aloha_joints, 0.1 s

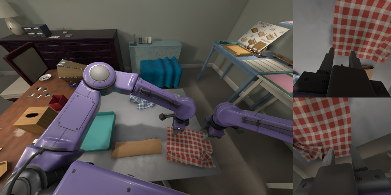R joints 136 57 34 127 -58 -77 -15, 402 -245 52, 0 0 -100, 100 5 0, 42. L joints 111 1 67 96 -48 -78 21, 394 -82 51, 0 0 -100, -100 -4 0, 40. Torso joints 636. Base. Camera 126 18 590, 64 15 -75, 23 -97 0
[1.938, 0.023, 1.161, 1.678, -0.831, -1.369, 0.362, 0.43, 2.371, 1.002, 0.597, 2.220, -1.011, -1.341, -0.264, 0.45, 0.636, 0.000, 0.000, 0.000]

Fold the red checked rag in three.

[1.926, 0.018, 1.151, 1.675, -0.846, -1.355, 0.361, 0.43, 2.352, 0.998, 0.591, 2.220, -1.038, -1.320, -0.263, 0.45, 0.636, 0.000, 0.000, 0.000]
